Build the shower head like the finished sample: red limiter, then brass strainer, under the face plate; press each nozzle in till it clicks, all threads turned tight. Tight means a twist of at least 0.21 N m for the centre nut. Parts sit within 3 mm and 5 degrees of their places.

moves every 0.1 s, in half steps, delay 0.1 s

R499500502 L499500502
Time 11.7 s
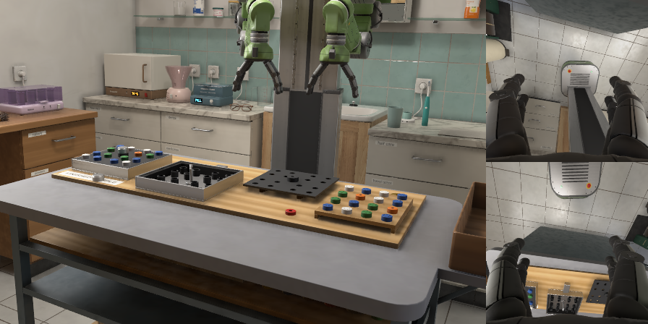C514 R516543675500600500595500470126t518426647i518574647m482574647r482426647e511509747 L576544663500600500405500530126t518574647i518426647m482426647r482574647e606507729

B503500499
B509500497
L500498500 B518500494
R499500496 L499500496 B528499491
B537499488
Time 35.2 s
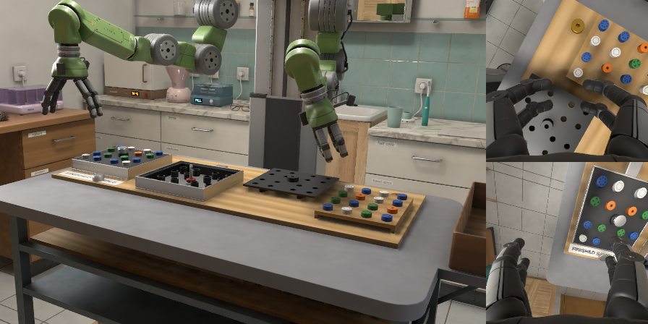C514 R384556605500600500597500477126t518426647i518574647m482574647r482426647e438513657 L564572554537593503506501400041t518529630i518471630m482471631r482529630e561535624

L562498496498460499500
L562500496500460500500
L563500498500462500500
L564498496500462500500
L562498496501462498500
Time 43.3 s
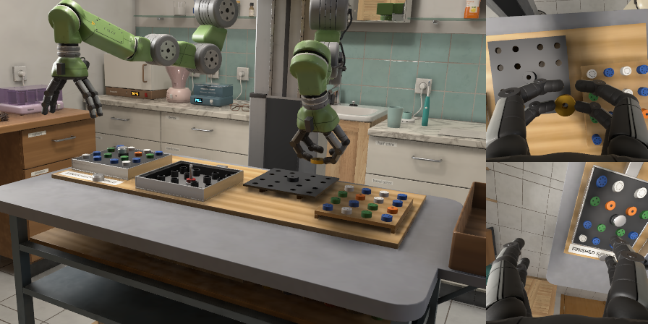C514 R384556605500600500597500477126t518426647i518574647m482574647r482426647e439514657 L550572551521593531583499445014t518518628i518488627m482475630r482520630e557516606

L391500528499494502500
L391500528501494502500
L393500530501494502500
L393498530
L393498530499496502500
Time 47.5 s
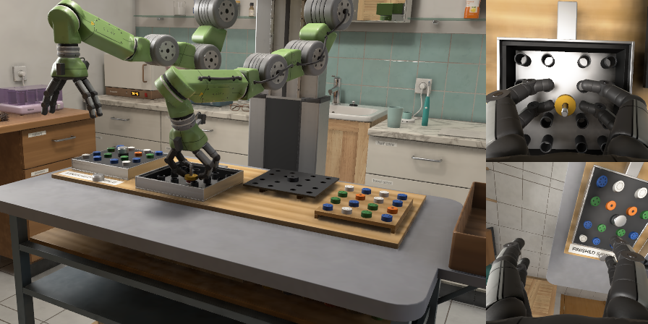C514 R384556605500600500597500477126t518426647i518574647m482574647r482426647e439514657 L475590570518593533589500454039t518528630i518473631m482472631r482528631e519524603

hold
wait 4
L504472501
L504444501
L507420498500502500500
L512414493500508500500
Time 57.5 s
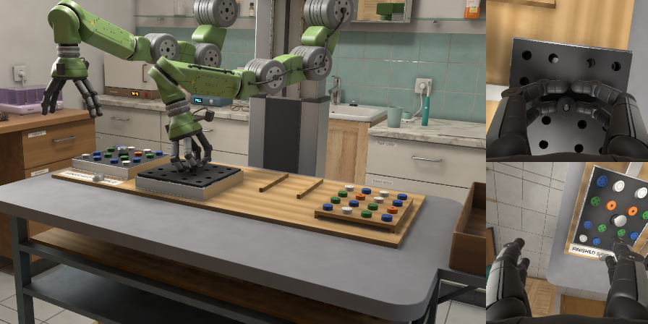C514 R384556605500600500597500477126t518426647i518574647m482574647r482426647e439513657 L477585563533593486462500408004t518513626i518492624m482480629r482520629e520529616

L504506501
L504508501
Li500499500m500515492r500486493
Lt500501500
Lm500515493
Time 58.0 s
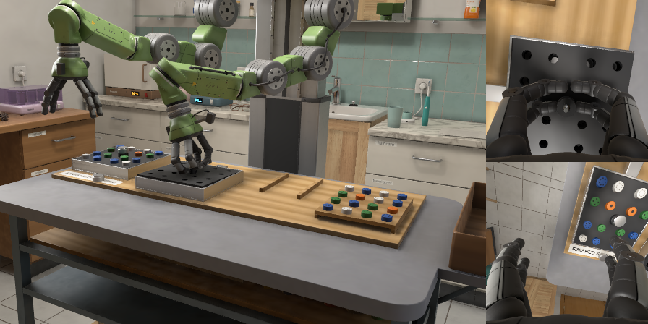C514 R384556605500600500597500477126t518426647i518574647m482574647r482426647e439513657 L477586563532594486462499407004t518512626i518493624m482479629r482520628e520529616

hold
L503504503t500499499i500501499m500516492
L505504506502498499500r500485493
Lt500499500i500501500
hold
L503500503
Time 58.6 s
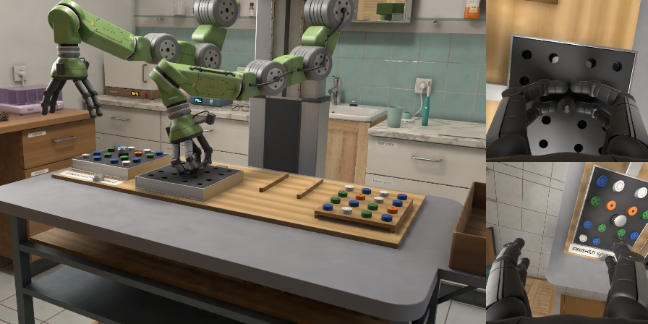C514 R384556605500600500597500477126t518426647i518574647m482574647r482426647e439513657 L477587563532594488463500407002t518512625i518493623m482480628r482520628e520529616

hold
Lt500501500m500515493r500485493
Li500499500m500514493r500486493
L503498503t500504502i500494503m500509496r500491496
Lt500510504i500486506m500501500r500499500
Lt500513505i500483507m500495502r500505502
Li500486504m500494502r500506502
Lm500494502r500506502
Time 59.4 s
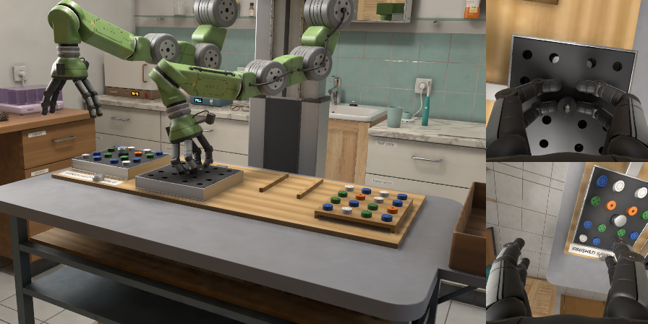C514 R384556605500600500597500477126t518426647i518574647m482574647r482426647e439513657 L477587564533594488463501407028t518523630i518479630m482478629r482523629e520529616

Lm500494502r500505502
hold
Lm500496502r500504502
hold
hold
L504476501r500503502
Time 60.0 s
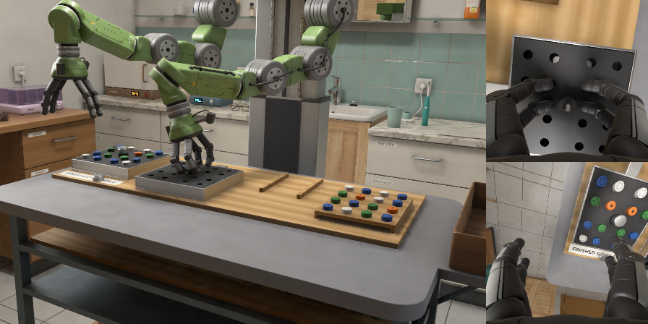C514 R384556605500600500597500477126t518426647i518574647m482574647r482426647e439513657 L477586564532594488463501407036t518526631i518474630m482474630r482526630e520529616

L509450498t500496500i500503500m500501501r500499501
L524432484498504499500t500498499i500501500m500502499r500498499
L544436471498508499500t500497498i500504498m500506497r500494497
L565456457500518500500t500498500i500503500m500505499r500495499
L581482445501526498500t500501500m500503499r500497499
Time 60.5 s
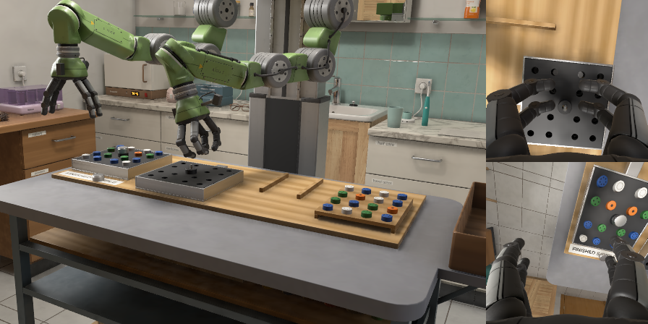C514 R384556605500600500597500477126t518426647i518574647m482574647r482426647e439513657 L485573558531594485457500410029t518523630i518477629m482477630r482524630e525524616

L589496439499528498500t500501501i500501501m500501501r500499501
L592498436499526498500t500501500i500501500m500501500r500499500
L592500436499526498500t500497499i500504498m500505499r500495499
L592500436498526499500t500499500i500501500m500501500r500499500
L592498438498528499500t500499501i500499501m500499501
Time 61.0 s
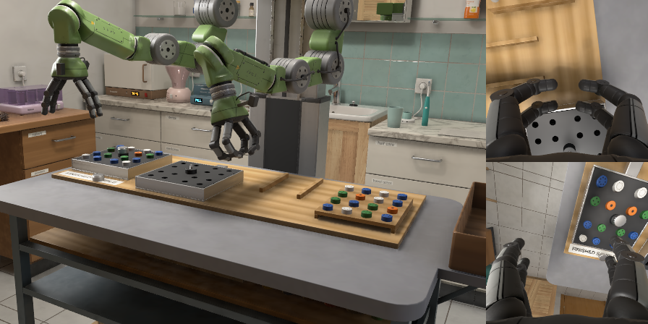C514 R384556605500600500597500477126t518426647i518574647m482574647r482426647e439513657 L508573541527594477436500423026t518522630i518480629m482480630r482520629e539529615

L592498438498528499500t500500501r500502501
L592498438498526499500
L592498436498526499500
L592500436499526498500
L590500435498526499500
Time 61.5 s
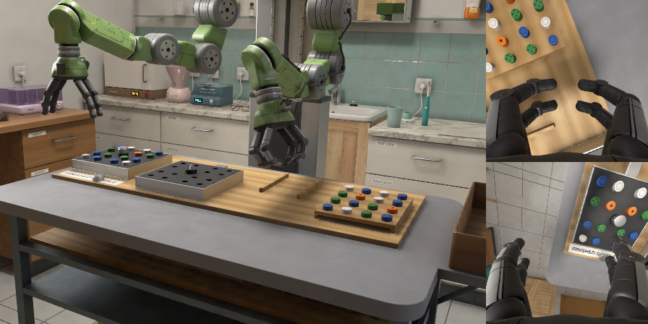C514 R384556605500600500597500477126t518426647i518574647m482574647r482426647e439513657 L532572524521593471419500442028t518522631i518478631m482478631r482522630e550531611

L590498437498526499500
L590498437496528499500
L586500442496530499500
L578504448498528499500
L563516458498520499500
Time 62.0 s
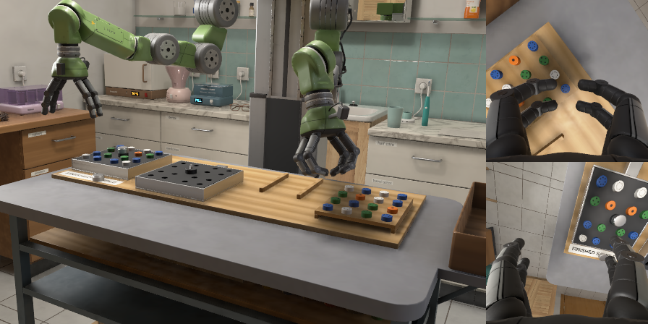C514 R385556605500600500597500477126t518426647i518574647m482574647r482426647e439513657 L555573508513593466407500464028t518522631i518478631m482478631r482522630e559530604

L547530468498512499500
L531546480
L518556489
L507558498
L501548502
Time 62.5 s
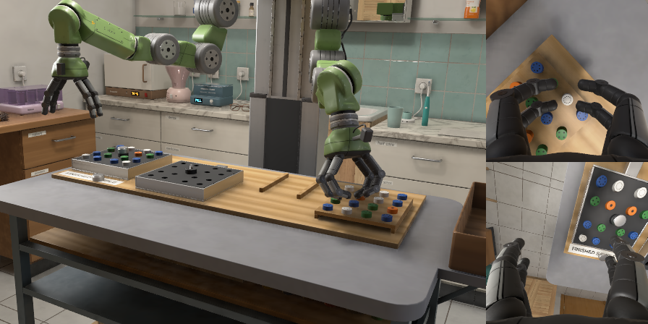C514 R385556605500600500597500477126t518426647i518574647m482574647r482426647e439513657 L562585502512593465405500469028t518522631i518478631m482478631r482522630e563534601

L499528502
hold
hold
L501498504
hold
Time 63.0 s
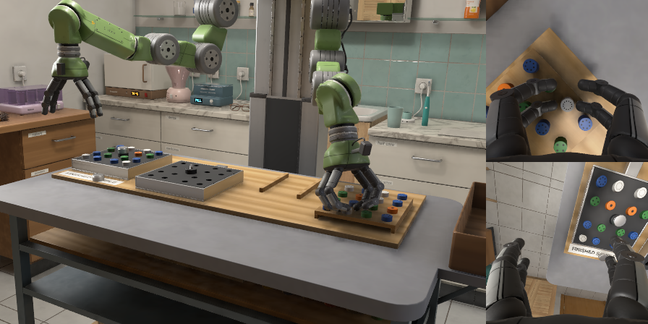C514 R385556605500600500597500477126t518426647i518574647m482574647r482426647e439513657 L562589502512593464405500469028t518522631i518478631m482478631r482522630e563535601

Lt500496500i500503500m500503500r500497500
L499502502t500494500i500505500m500505500r500495500
L498506501i500505500m500505500
Lt500497500i500505500m500505500r500495500
Lt500498500i500504500m500501500r500496500
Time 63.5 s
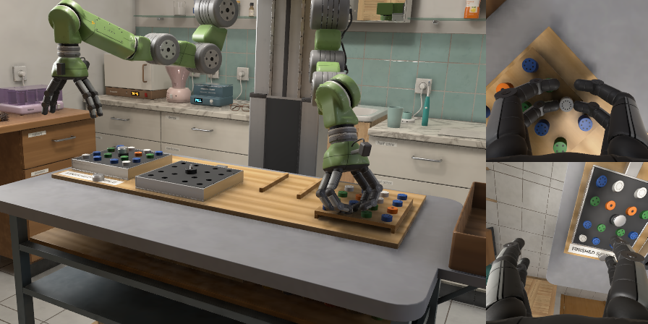C514 R385556605500600500597500477126t518426647i518574647m482574647r482426647e439513657 L562590502512593464405500469017t518516631i518483631m482482631r482517630e563535601

Lt500502500i500501500r500499500
Lt500501499i500503498m500504498r500497498
Lt500498498i500505497m500508497r500494497
L499498502t500496497i500506496m500509496r500493496
L499476502t500497498
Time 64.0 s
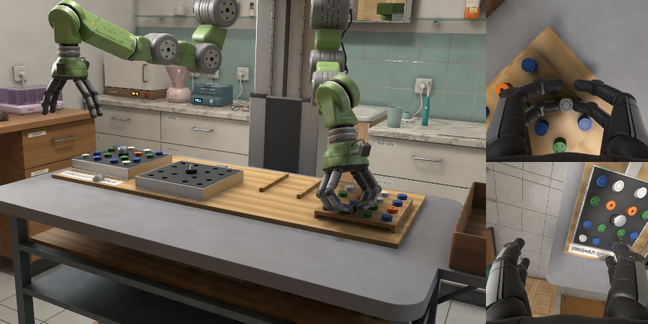C514 R384556605500600500597500477126t518426647i518574647m482574647r482426647e439513657 L562590502512593464405500469009t518514629i518489628m482483630r482516630e562535601

L497450503
L478428512i500501500
L456426522r500493497
Re499502498 L429448533e473480515
L408478541
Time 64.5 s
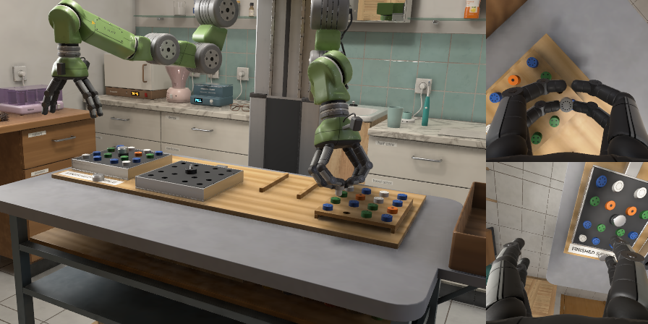C514 R385556605500600500597500477126t518426647i518574647m482574647r482426647e439513657 L553575506511592464405500469006t518513628i518491627m482483630r482516630e559531603

L401496545
L401500545
L399498545
L401500545
L401498545
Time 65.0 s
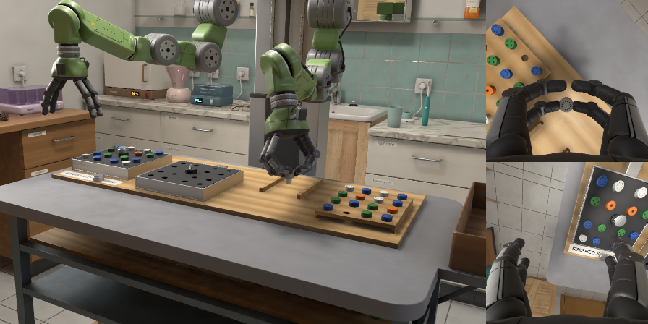C514 R384556605500600500597500477126t518426647i518574647m482574647r482426647e439513657 L526575517512592464405500469006t518513628i518491627m482483630r482516630e549531609

L401498545
L401498545
L403500544
L401500543
L403500544
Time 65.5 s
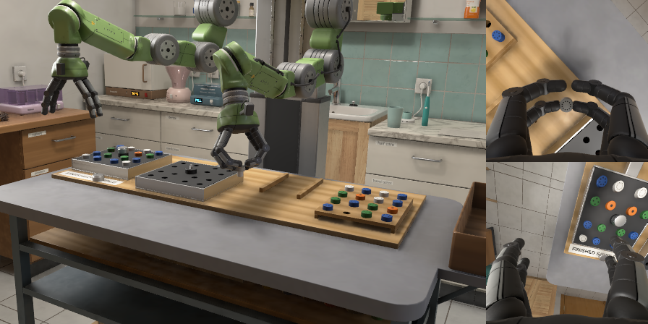C514 R384556605500600500597500477126t518426647i518574647m482574647r482426647e439513657 L499575528512592464405500469006t518513628i518491627m482483630r482516630e538530612

L405504545
L415512539
L446526526
L478536512
L497526503499502502500
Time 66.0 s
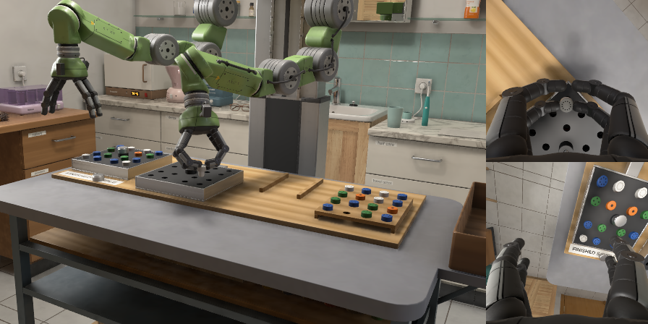C514 R384556605500600500597500477126t518426647i518574647m482574647r482426647e439513657 L481580536513593464405501469006t518513628i518491627m482483630r482516630e529529612

L504508501
hold
L504498501
hold
hold
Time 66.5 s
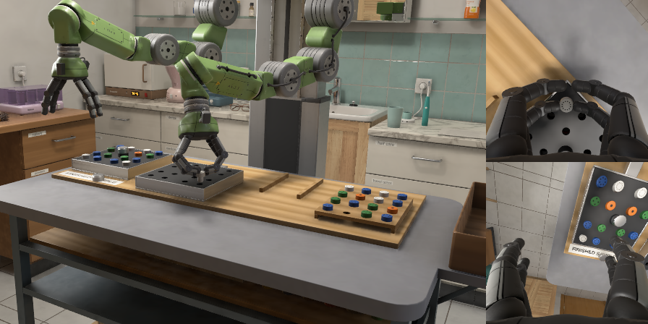C514 R384556605500600500597500477126t518426647i518574647m482574647r482426647e439513657 L481581536512592464405500470006t518513628i518491627m482483630r482516630e529530613

L502502501
L499506502
L499508502
L502506501
Lt500502501i500497501m500505498r500496498
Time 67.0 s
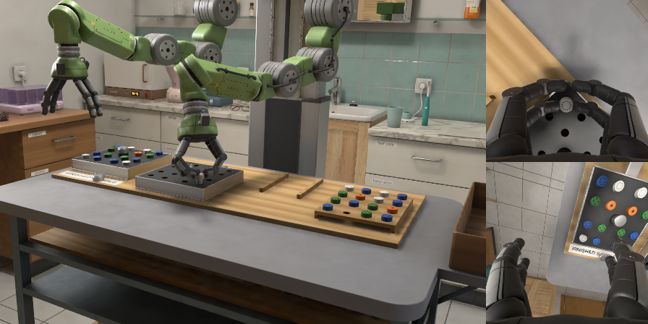C514 R384556605500600500597500477126t518426647i518574647m482574647r482426647e439513657 L481583536512593464405500470006t518513628i518491627m482483630r482516630e529530613

L504502501t500506502i500491503m500499500r500502500
Lt500508503i500488504m500496501r500505501
Lt500506502i500490503m500495501r500505501
Lr500505501
Lr500502500
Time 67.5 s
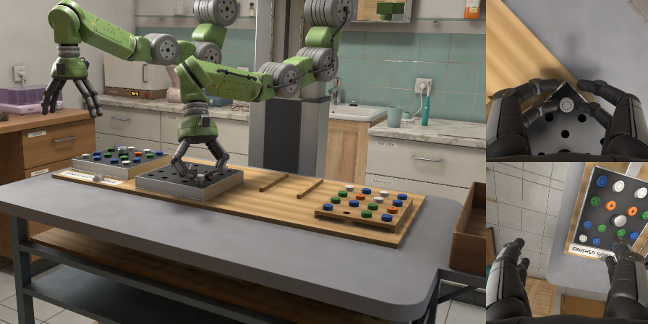C514 R384556605500600500597500477126t518426647i518574647m482574647r482426647e439513657 L481583536512593464405500470026t518521631i518479631m482479631r482521631e529531613

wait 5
L504498501
hold
hold
hold
L502482501t500494500i500505500m500505500r500495500e493504494
L502468499
L502474499t500495500i500505500m500505500r500495500
Lt500497500i500505500m500505500r500495500
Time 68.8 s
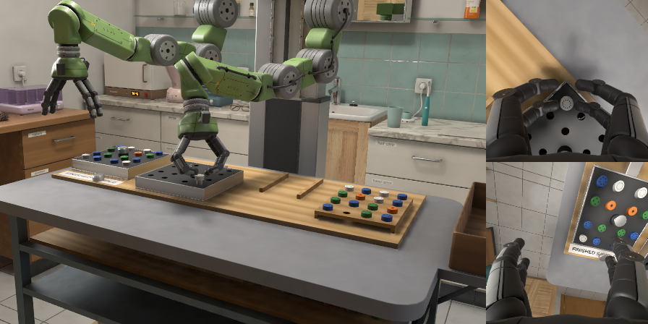C514 R384556605500600500597500477126t518426647i518574647m482574647r482426647e438514657 L481580536511592464405500470018t518516631i518483631m482482631r482518631e529531612

Li500505500m500505500r500495500
L503502503t500498500i500505500m500505500r500495500
L504512501t500497500i500504500m500505500r500495500
L504524501t500496500
L504528499t500500499i500501499m500501499r500499499
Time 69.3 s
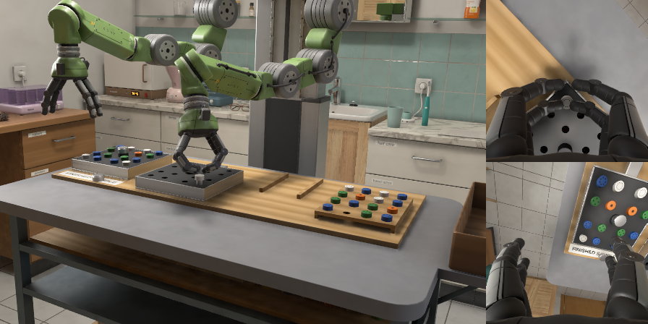C514 R384556605500600500597500477126t518426647i518574647m482574647r482426647e438514657 L481581536512592464405500470007t518512631i518489631m482489631r482511630e529531612

L508532502t500496497i500508496m500507497r500494497
L508536500t500492495i500514492m500513494r500488494
L508538500t500488493i500518488m500517491r500483491
L508536500t500491495i500513492m500514494r500487494
Lt500502503i500494503m500495506r500505506
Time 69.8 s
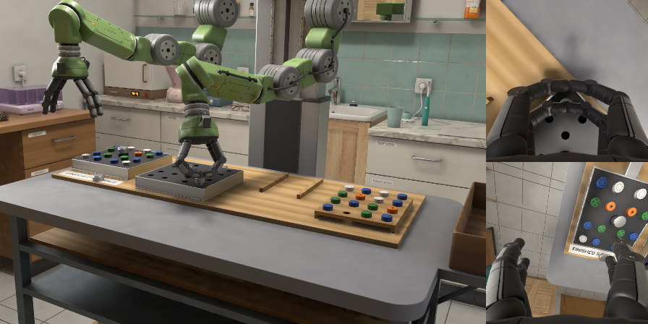C514 R385555606500600500597500477126t518426647i518574647m482574647r482426647e438514656 L481584536510593464405499470000t518507628i518496627m482494626r482506625e529533612

Lt500503503m500494507r500506507
Lt500503502i500494503m500493508r500508508
Lm500492508r500509509
L510534495m500491509r500511510
L511536493m500490510r500512511
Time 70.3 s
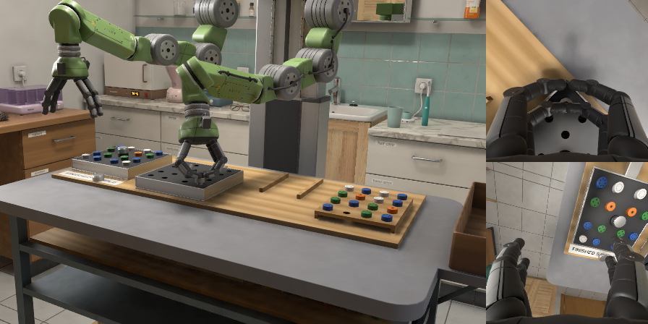C514 R384556606500600500597500477126t518426647i518574647m482574647r482426647e438514656 L481584536510593464405499470004t518510631i518490631m482494626r482505625e529533612

Lm500489511r500514512
Lm500488512r500515512
Lm500487512r500516513
Lm500486512r500518513
Lm500485513r500519513
L512540489t500499500m500484513r500520514
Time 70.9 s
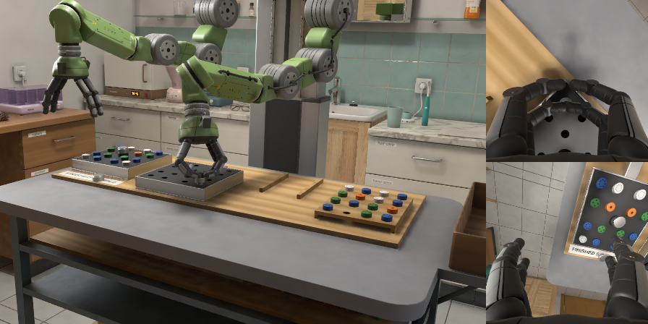C514 R385555606500600500597500477126t518426647i518574647m482574647r482426647e438514656 L481584536510593465405498470004t518510630i518490631m482493627r482506627e529532612

L512542487i500501500m500483513r500521514
Lm500484511
Lr500518511
hold
hold
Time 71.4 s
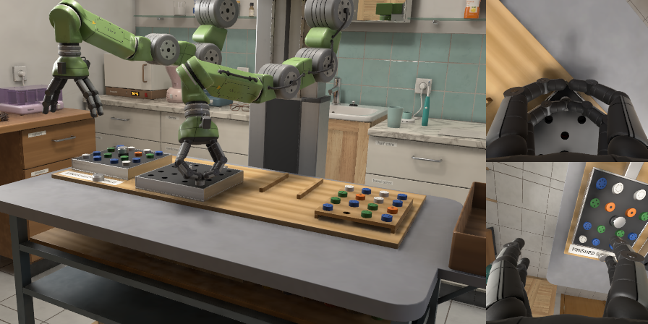C514 R385555606500600500597500477126t518426647i518574647m482574647r482426647e438514656 L481584535510593465405499470002t518509630i518491631m482492630r482508630e529532611

L507516498
L506488502t500503500i500497500m500482511r500521511
L520460498t500508500i500492500m500476507r500526507
L539440489t500512501i500488500m500474502r500516498
L570448477i500490500m500496494r500498492
L597478469t500505500m500507492r500491492
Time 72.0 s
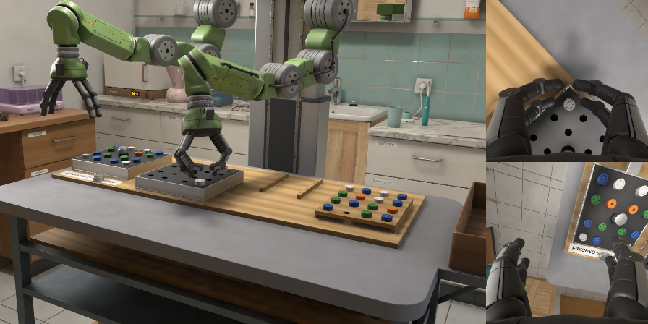C514 R384556604500600500597500478126t518426647i518574647m482574647r482426647e438513656 L486575533511593464405500470021t518519631i518482631m482466639r482532637e533530612

L610498460m500511493
L609502456r500496498
L607506455r500498499
L605504456
L606502459m500501500
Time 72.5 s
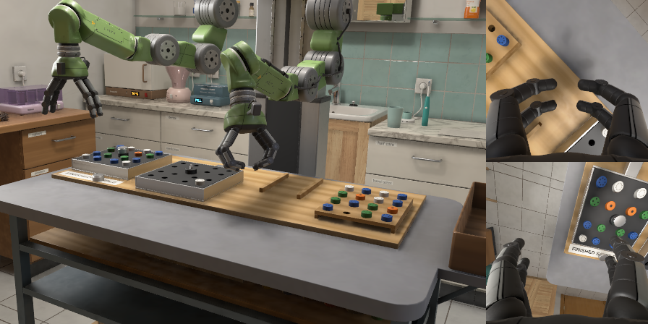C514 R384556605500600500597500477126t518426647i518574647m482574647r482426647e438513657 L514575522511593464405500470028t518522631i518478631m482477631r482523631e546534610

L606500459
L608502459
L604502458
L598508460
L585516467
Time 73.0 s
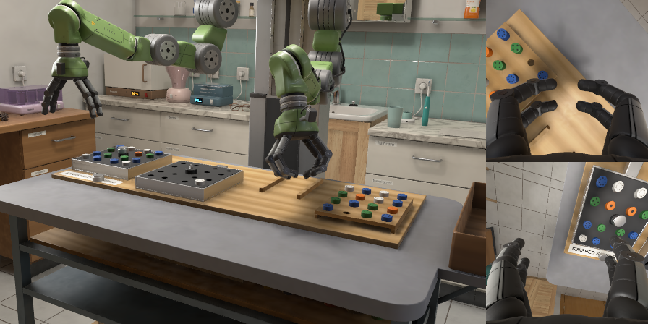C514 R385556605500600500597500477126t518426647i518574647m482574647r482426647e438514657 L541575511511593464405500470028t518522631i518478631m482478631r482522631e556534606

L561534479
L535550488
L516554496
L504548499
L499530502
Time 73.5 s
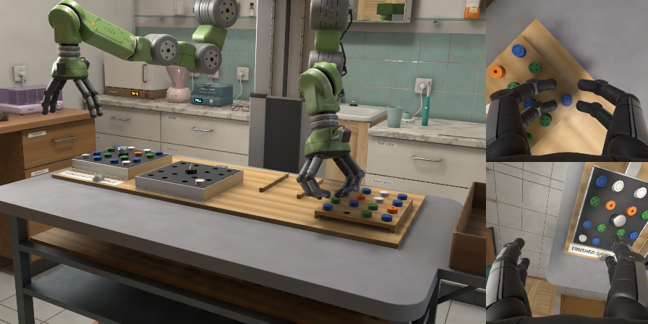C514 R385556605500600500597500477126t518426647i518574647m482574647r482426647e438514657 L553586507511593464405500470028t518522631i518478631m482478631r482522631e559538605

hold
L501498502500500500500
hold
L501500502t500498500i500503500m500503500r500497500
L499504502t500495500i500505500m500505500r500495500
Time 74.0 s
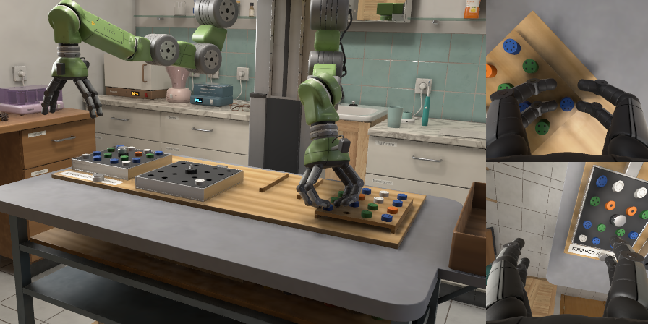C514 R385556605500600500597500477126t518426647i518574647m482574647r482426647e438514657 L553589507511593464405500470028t518522631i518478631m482478631r482522631e559538605

L499506502i500505500m500505500r500495500
L501504502i500505500m500505500r500495500
Lt500498500i500504500m500504500r500496500
Lt500497500m500499500r500501500
Lt500501499i500502499m500502499r500498499
Lt500500498i500504497m500505497r500495497
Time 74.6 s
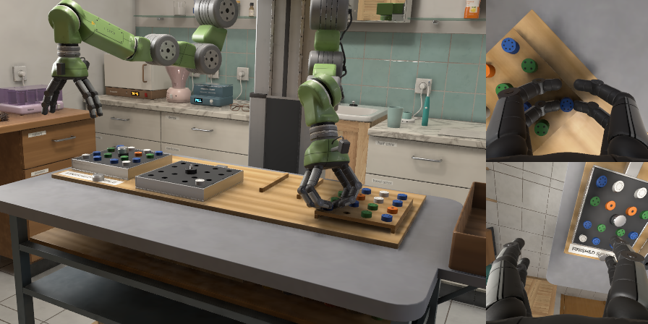C514 R384556605500600500597500477126t518426647i518574647m482574647r482426647e438514657 L552590507511593464405500470014t518515631i518486631m482483630r482518630e559538605

L501498502t500498497i500507496m500508496r500491496
L501476502m500509497
L497446503m500508497
L480422511t500499500
L458416521
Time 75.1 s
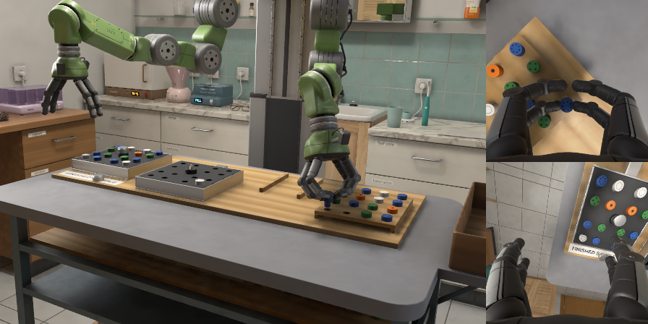C514 R385556605500600500597500477126t518426647i518574647m482574647r482426647e438514657 L551581508511593464405500470005t518514628i518492627m482484630r482516630e559536605

L430438531
L408468541
L396488546
L396496546
L398500547
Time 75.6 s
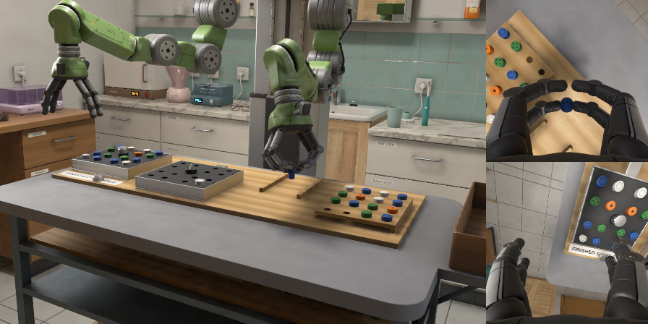C514 R384556605500600500597500477126t518426647i518574647m482574647r482426647e438514656 L527572517512593464405500470005t518513628i518493627m482484630r482516630e550533609

L398500547
L398498547
L398498547
L398498547
L398500547
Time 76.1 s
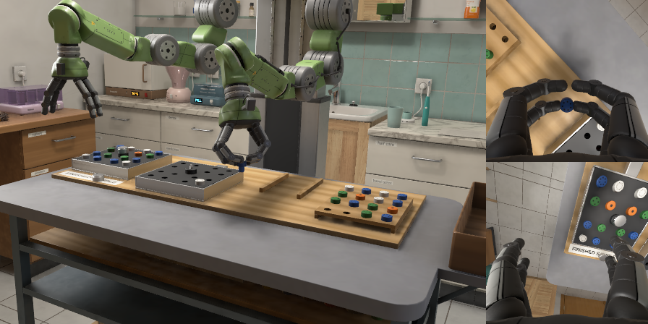C514 R384556605500600500597500477126t518426647i518574647m482574647r482426647e439514657 L500572529512593464405501469005t518513628i518493627m482484630r482516630e538532612

L396498546
L401502545
L408512541
L425526536
L453538524
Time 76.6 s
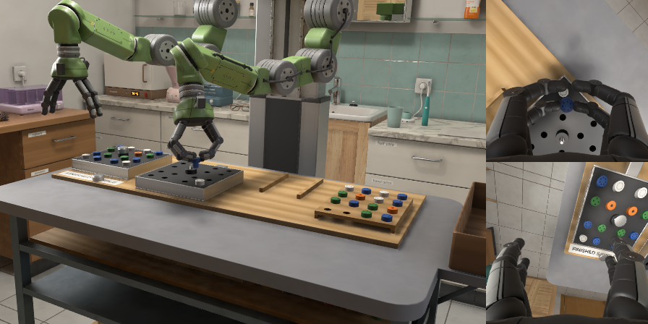C514 R384556605500600500597500477126t518426647i518574647m482574647r482426647e439514657 L474575540512593464405501469005t518513628i518493627m482484630r482516630e525528613

L482544511
L499530502
hold
hold
L504500501
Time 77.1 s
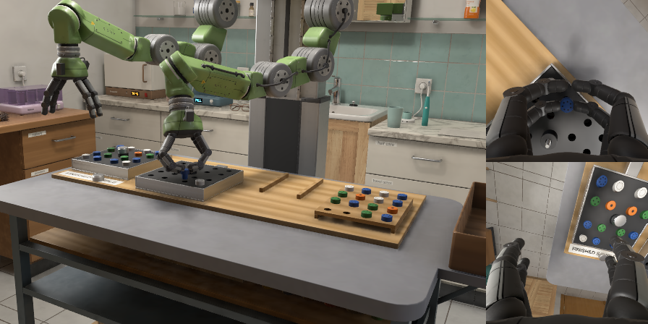C514 R384556605500600500597500477126t518426647i518574647m482574647r482426647e439514657 L472581541512593464405500470005t518513628i518493627m482484630r482516630e524530613

hold
L504502501
L504504499
L504506499
L504506501
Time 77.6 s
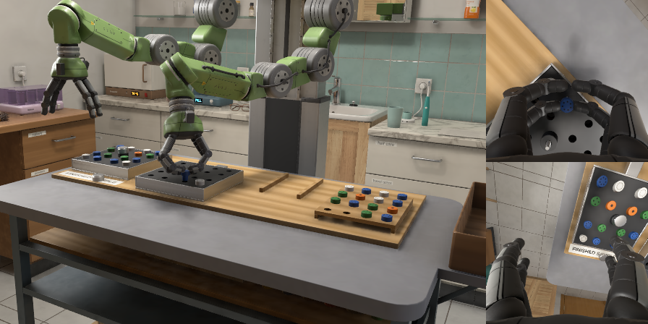C514 R384556605500600500597500477126t518426647i518574647m482574647r482426647e438514657 L472582541512593464405500470005t518513628i518493627m482484630r482516630e524531613

Lt500501500i500498500m500506497r500494497
L502502501t500504501i500492502m500501499r500499499
L502500501t500507502i500487503m500496500r500504500
Lt500507503i500488504m500495501r500505501
Lt500504501i500492502m500495501r500505501
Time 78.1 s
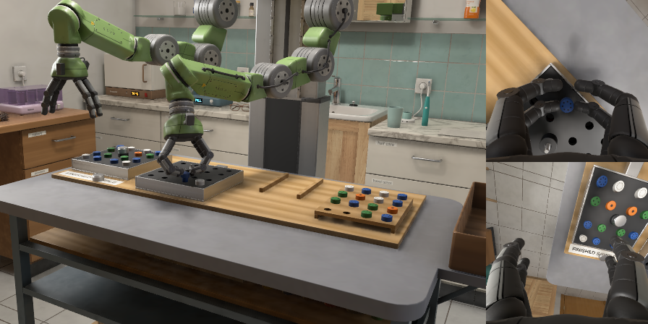C514 R384556605500600500597500477126t518426647i518574647m482574647r482426647e438514657 L472583541512593464405500470022t518520630i518482630m482481630r482519630e524531613

Lr500503501
Lt500501500i500499500m500499500r500501500
hold
Lt500498500i500501500m500501500r500499500e495510496
L502488501t500494500i500505500m500505500r500495500
L502474499
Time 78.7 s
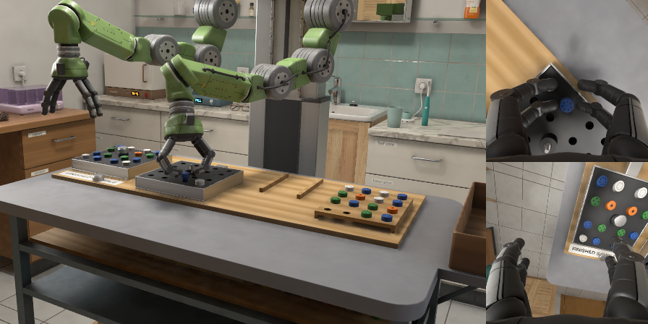C514 R384556605500600500597500478126t518426647i518574647m482574647r482426647e438514656 L472583541512593464405500470023t518519630i518480630m482480631r482521631e524533613

L502472499i500505500m500505500r500495500
L504488501t500498500i500505500m500505500r500495500
Lt500498500i500505500m500505500r500495500
Lt500497500i500505500m500505500r500495500
L502508501t500497500i500504500m500505500r500495500
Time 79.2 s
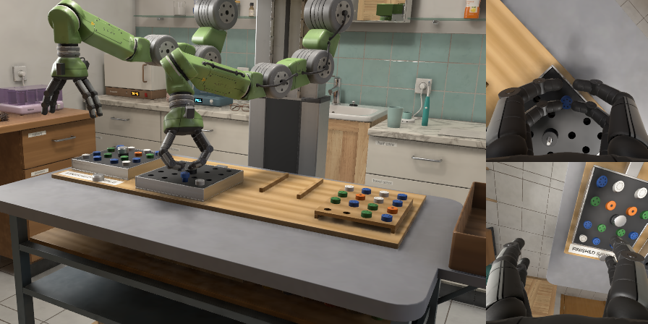C514 R384556605500600500597500477126t518426647i518574647m482574647r482426647e438514656 L472579541512593464405500470011t518514631i518487631m482487631r482513631e523531613

L504520501t500496500i500503500m500503500
L506528502t500501500i500501500r500499500
L506530500t500496497i500508496m500508496r500492496
L506534500t500491494i500515491m500515491r500485491
L508538500t500488492i500518487m500517489r500483489
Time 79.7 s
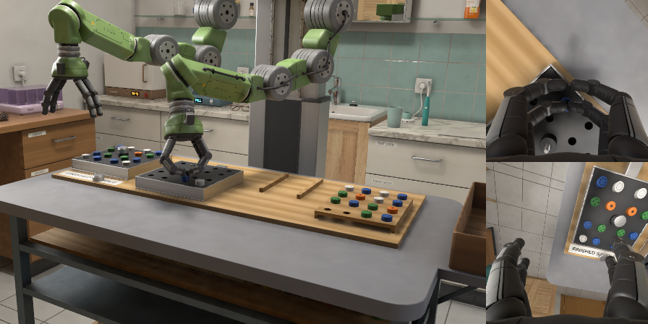C514 R384556606500600500597500477126t518426647i518574647m482574647r482426647e438514656 L472584540511593464405499470000t518508628i518496627m482494627r482506627e524533613

L508536500t500501502i500494503m500496503r500503503
Lt500502503m500495505r500505505
Lm500493507r500506507
L507528504m500492508r500507508
Lm500491509r500509509
L505510506m500490510r500510510
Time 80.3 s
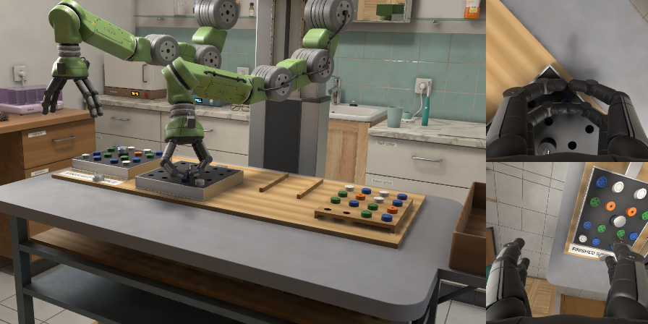C514 R385556606500600500597500477126t518426647i518574647m482574647r482426647e438514656 L472585540510593464405499470003t518509630i518490630m482494626r482506626e524533612

L505486506t500502500i500498500m500487510r500513509
L515460500t500508500i500493500m500480508r500520507
L536438492t500512500i500488500m500477503r500523503
L567444485m500491498r500509498
L594472478m500501495r500500496
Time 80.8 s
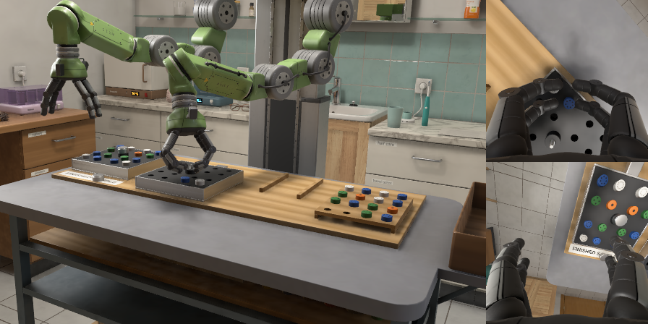C514 R384556605500600500597500477126t518426647i518574647m482574647r482426647e438514656 L476576539511593464405500470021t518519630i518482630m482472635r482527635e528532613

L609494472m500506496r500495496
L612502469r500496498
L609504470m500503499r500497499
L609502470
L609500470m500501500
